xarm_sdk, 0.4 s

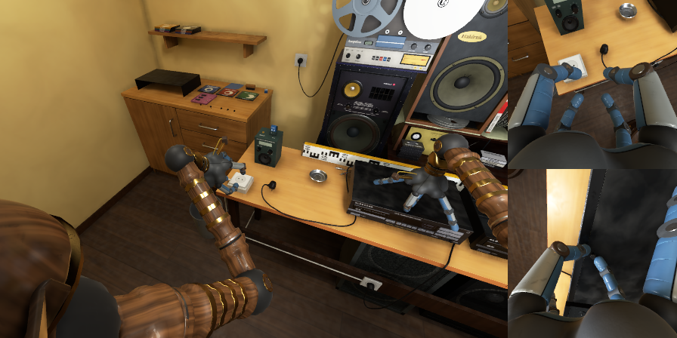R 884 -307 115, 0 0 -100, 87 -49 0, 17, tips 0 -18 179, 146 0 158, 0 19 179, -146 0 157. L 700 366 197, 66 -24 -71, 23 -84 50, 62, tips 0 41 179, 40 0 178, 0 -40 179, -41 0 179. Camera 116 32 814, 69 29 -66, 39 -92 0
right.set_servo_cartesian([883.9, -306.6, 115.5, -179.8, 0.1, 60.7])
right.set_gripper_position(75)
right.move_thumb(0.0, -18.3, 178.9)
right.move_index(145.8, 0.0, 157.8)
right.move_middle(0.2, 18.5, 178.6)
right.move_ring(-145.7, 0.1, 157.4)
left.set_servo_cartesian([700.1, 366.2, 196.8, 145.0, -29.7, 34.6])
left.set_gripper_position(269)
left.move_thumb(0.0, 41.2, 179.0)
left.move_index(40.3, -0.1, 178.4)
left.move_middle(0.1, -40.3, 178.5)
left.move_ring(-40.7, -0.1, 179.0)

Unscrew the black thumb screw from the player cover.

right.set_servo_cartesian([883.6, -306.8, 115.6, -180.2, 0.2, 16.4])
right.set_gripper_position(79)
right.move_thumb(0.0, -18.6, 179.0)
right.move_index(145.0, 0.0, 158.4)
right.move_middle(0.4, 18.6, 178.6)
right.move_ring(-145.8, 0.1, 157.3)
left.set_servo_cartesian([700.3, 366.1, 196.8, 145.0, -29.7, 34.6])
left.set_gripper_position(270)
left.move_thumb(0.0, 41.8, 178.7)
left.move_index(40.6, -0.2, 178.5)
left.move_middle(0.6, -40.8, 178.4)
left.move_ring(-41.2, 0.0, 179.1)
